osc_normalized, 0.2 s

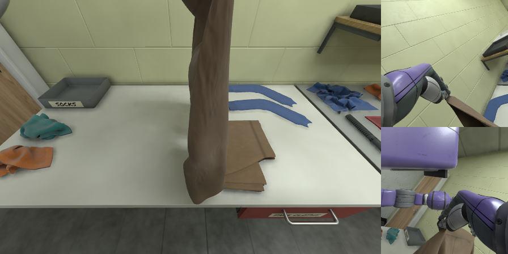R 378 -29 1321, 44 63 -64, 37 52 77, 0, tips 15 37 125, 22 52 126, 3 52 126, -13 47 122. L 718 -29 1322, 47 -33 -82, -67 47 -57, 0, tips 13 -44 123, 21 -47 125, 6 -52 127, -13 -47 122. Base. Head 0 45. Camera 181 -2 1272, 71 0 -71, 0 -100 0

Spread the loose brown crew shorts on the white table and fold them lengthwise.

[0.000, 0.000, 0.000, 0.000, 0.000, 0.000, 1.00, 0.000, 0.000, 0.000, 0.000, 0.000, 0.000, 0.000, 0.000, 0.000, 0.000, 0.000, 0.000, 0.000, 0.000, 0.000, 0.000, 0.000, 0.000, 1.00, 0.000, 0.000, 0.000, 0.000, 0.000, 0.000, 0.000, 0.000, 0.000, 0.000, 0.000, 0.000, -0.003, -0.007, 0.001, 0.000, 0.000]
